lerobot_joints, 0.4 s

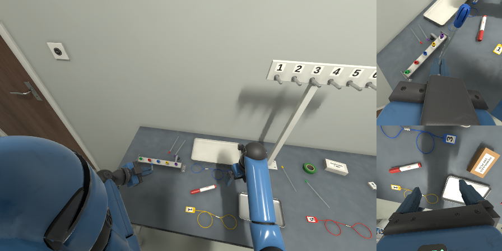R joints -26 26 86 3 -109 165, 540 16 141, 2 7 -100, 67 -74 -4, 94. L joints 59 -11 115 50 -90 -97, 395 401 131, 74 -26 -62, -55 -76 -34, 6. Torso joints 725. Base. Head 28 44. Camera 105 37 855, 63 33 -70, 47 -88 0
{"right_j1.pos": -25.6, "right_j2.pos": 26.3, "right_j3.pos": 85.7, "right_j4.pos": 3.1, "right_j5.pos": -109.0, "right_j6.pos": 164.9, "right_grip.pos": 100, "left_j1.pos": 58.5, "left_j2.pos": -10.7, "left_j3.pos": 115.2, "left_j4.pos": 50.0, "left_j5.pos": -89.6, "left_j6.pos": -96.9, "left_grip.pos": 6, "t1.pos": 725.4, "forward.pos": 0.0, "left.pos": 0.0, "turn_left.pos": 0.0, "pan.pos": 27.9, "tilt.pos": 44.5}

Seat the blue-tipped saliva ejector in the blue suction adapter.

{"right_j1.pos": -25.8, "right_j2.pos": 26.3, "right_j3.pos": 85.8, "right_j4.pos": 2.9, "right_j5.pos": -109.0, "right_j6.pos": 165.0, "right_grip.pos": 100, "left_j1.pos": 58.8, "left_j2.pos": -10.6, "left_j3.pos": 115.0, "left_j4.pos": 50.1, "left_j5.pos": -89.8, "left_j6.pos": -97.1, "left_grip.pos": 7, "t1.pos": 725.4, "forward.pos": 11.3, "left.pos": -13.2, "turn_left.pos": 1.0, "pan.pos": 27.9, "tilt.pos": 44.5}
